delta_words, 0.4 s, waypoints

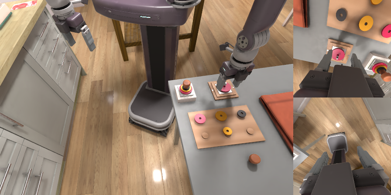R -299 372 531, 0 100 0, -91 0 41, 94. L 285 531 404, 1 100 1, -98 1 -18, 61. Base. Camera 605, -8 82 56, 100 10 0

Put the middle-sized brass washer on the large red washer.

R left 1 down 2 near 1 tipaway 0 L left 40 down 13 near 107 tipaway 0 B500500500
